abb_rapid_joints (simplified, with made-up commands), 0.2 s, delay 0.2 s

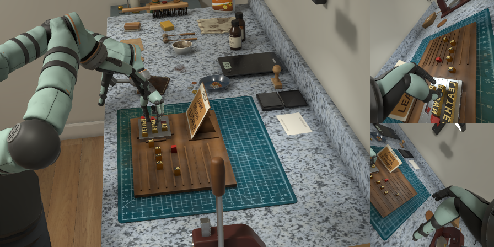R joints 115 84 -60 120 134 -115 103, 419 -206 326, 0 0 -100, 100 0 0, 81, tips 13 -10 103, 18 89 104, 3 90 105. L joints 85 64 -75 98 111 -56 17, 541 132 67, -8 -4 -100, -64 77 2, 10, tips 13 -23 105, 13 -55 106, 5 -36 62. Torso joints 237. Base. Camera 260 -1457 952, 20 85 -49, 96 -27 -6
T_ROB_R: MoveAbsJ [114.7,83.5,-59.6,120.0,133.8,-115.0,102.7], v10, fine, tool0;
T_ROB_R: g_MoveTo 80.6;
T_ROB_R: Set_thumb [12.6,-10.3,103.3];
T_ROB_R: Set_index [17.8,89.0,104.3];
T_ROB_R: Set_middle [3.4,89.6,105.3];
T_ROB_L: MoveAbsJ [85.0,63.9,-74.6,98.2,111.4,-55.8,17.1], v10, fine, tool0;
T_ROB_L: g_MoveTo 10.2;
T_ROB_L: Set_thumb [12.9,-22.9,104.8];
T_ROB_L: Set_index [13.1,-55.3,105.8];
T_ROB_L: Set_middle [4.8,-36.1,61.8];
Set_torso [237.3];
Set_base [0.0,0.0,0.0];

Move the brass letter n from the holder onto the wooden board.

T_ROB_L: MoveAbsJ [87.9,68.0,-79.4,104.1,95.1,-54.7,43.8], v150, fine, tool0;
T_ROB_L: g_MoveTo 10.8;
T_ROB_L: Set_thumb [12.7,-22.7,104.8];
T_ROB_L: Set_index [13.1,-55.1,105.8];
T_ROB_L: Set_middle [4.7,-36.2,62.0];
